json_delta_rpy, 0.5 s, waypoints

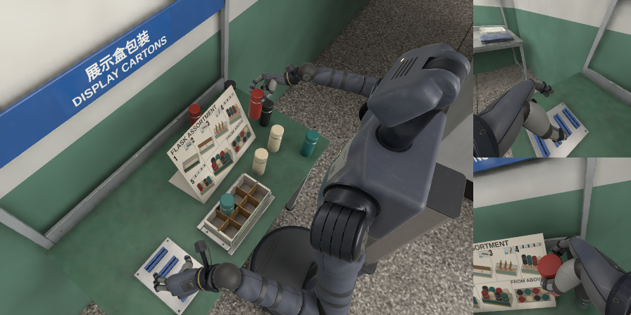R 512 -328 1073, 29 66 -70, 92 -39 0, 49, tips 16 14 124, 24 78 125, 6 79 125, -10 41 57, -22 41 51. L 416 420 1053, 58 -28 -77, -43 -90 0, 86, tips 15 3 124, 24 -97 126, 7 -97 125, -10 -40 66, -22 -39 60. Base. Camera 178 531 2024, 23 -48 -85, -87 -49 4

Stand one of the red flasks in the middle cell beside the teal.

{"right": {"position": {"x": -38.6, "y": 113.0, "z": 0.5}, "rotation": {"roll": 0.0, "pitch": 0.0, "yaw": 16.0}, "grip": 0.36, "thumb": {"thumb_x": 1.1, "thumb_y": 20.7, "thumb_z": -3.2}, "index": {"index_x": -1.0, "index_y": -8.0, "index_z": -1.0}, "middle": {"middle_x": 0.6, "middle_y": -11.5, "middle_z": -2.2}, "ring": {"ring_x": 0.0, "ring_y": 0.9, "ring_z": -0.9}, "little": {"little_x": 0.4, "little_y": 0.1, "little_z": -0.2}}, "left": {"position": {"x": -0.1, "y": -0.5, "z": -0.5}, "rotation": {"roll": -0.2, "pitch": 0.0, "yaw": -0.2}, "thumb": {"thumb_x": 0.0, "thumb_y": -0.3, "thumb_z": 0.0}, "index": {"index_x": 0.1, "index_y": -0.2, "index_z": -0.1}, "middle": {"middle_x": -0.1, "middle_y": -0.3, "middle_z": -0.1}, "ring": {"ring_x": 0.0, "ring_y": 0.0, "ring_z": -0.1}, "little": {"little_x": 0.6, "little_y": -1.1, "little_z": -1.3}}, "base": {"forward": -0.3, "left": 0.0, "turn_left": 0.0}}
